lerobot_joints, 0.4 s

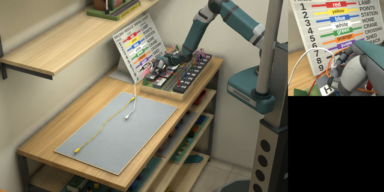R joints -23 52 107 -36 56, 639 280 905, 25 64 -72, 95 -32 4, 1, tips 17 34 106, 19 56 108, 7 44 65. Torso joints 697. Base. Camera -1200 1541 2102, 71 -47 -52, -55 -84 0
{"j1.pos": -22.5, "j2.pos": 52.2, "j3.pos": 107.2, "j4.pos": -36.0, "j5.pos": 55.9, "grip.pos": 1, "thumb_x.pos": 17.4, "thumb_y.pos": 34.1, "thumb_z.pos": 106.4, "index_x.pos": 18.5, "index_y.pos": 55.8, "index_z.pos": 108.3, "middle_x.pos": 6.7, "middle_y.pos": 44.1, "middle_z.pos": 64.8, "t1.pos": 697.2, "forward.pos": 0.0, "left.pos": 0.0, "turn_left.pos": 0.0}

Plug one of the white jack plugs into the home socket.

{"j1.pos": -22.9, "j2.pos": 52.4, "j3.pos": 106.4, "j4.pos": -35.3, "j5.pos": 55.8, "grip.pos": 0, "thumb_x.pos": 17.7, "thumb_y.pos": 37.9, "thumb_z.pos": 104.6, "index_x.pos": 19.7, "index_y.pos": 51.1, "index_z.pos": 106.1, "middle_x.pos": 6.7, "middle_y.pos": 44.1, "middle_z.pos": 64.8, "t1.pos": 697.2, "forward.pos": 0.0, "left.pos": 0.0, "turn_left.pos": 0.0}
